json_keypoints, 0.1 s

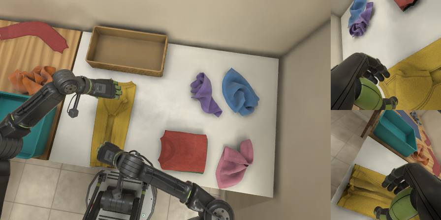R 361 -49 116, 1 8 -100, 14 99 8, 41, tips 15 19 125, 21 75 125, 4 75 126, -12 74 122, -27 77 109. L 611 16 124, 11 16 -98, -14 98 14, 40, tips 15 -19 125, 21 -74 125, 4 -75 126, -13 -75 122, -28 -77 109. Base. Camera 443 -265 897, 19 3 -98, 16 -99 0
{"right": {"points": [360.0, -58.7, 236.1, 356.5, -79.2, 114.1, 364.8, -19.3, 118.9], "thumb": [15.0, 19.1, 124.6], "index": [21.0, 74.8, 125.2], "middle": [4.4, 74.8, 125.7], "ring": [-12.5, 74.4, 121.9], "little": [-27.4, 77.1, 109.2]}, "left": {"points": [597.7, -3.1, 241.4, 607.2, 45.7, 128.1, 615.7, -13.3, 119.4], "thumb": [15.1, -19.1, 124.6], "index": [21.0, -73.9, 125.0], "middle": [3.9, -74.7, 125.5], "ring": [-12.7, -74.7, 121.5], "little": [-27.5, -77.2, 108.9]}, "base": [0.0, 0.0, 0.000]}

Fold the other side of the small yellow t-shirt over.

{"right": {"points": [358.0, -53.1, 235.2, 352.2, -91.3, 112.1, 365.1, 2.1, 118.8], "thumb": [15.0, -0.9, 124.6], "index": [21.0, 94.8, 125.2], "middle": [4.4, 94.8, 125.7], "ring": [-12.5, 92.4, 121.9], "little": [-27.4, 94.1, 107.2]}, "left": {"points": [602.7, 0.9, 241.4, 610.3, 42.9, 126.8, 619.1, -3.6, 120.3], "thumb": [16.1, -31.1, 122.6], "index": [21.0, -68.9, 125.0], "middle": [3.9, -70.7, 124.5], "ring": [-12.7, -72.7, 121.5], "little": [-27.5, -75.2, 108.9]}}
